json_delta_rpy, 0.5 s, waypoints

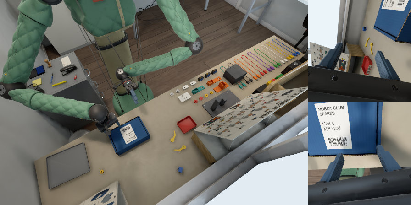R 619 -301 141, 8 7 -99, 14 -99 -6, 69. L 544 -98 190, 97 -4 -26, -26 1 -97, 70. Base. Camera 1050 -217 1033, -45 22 -87, 50 86 -4

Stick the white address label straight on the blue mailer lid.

{"right": {"position": {"x": -12.8, "y": -114.7, "z": 34.9}, "rotation": {"roll": 5.2, "pitch": -8.7, "yaw": 15.2}}, "left": {"position": {"x": 1.4, "y": 12.8, "z": 14.1}, "rotation": {"roll": 0.2, "pitch": 0.2, "yaw": 0.5}}, "base": {"forward": 0.1, "left": 0.0, "turn_left": 0.0}}
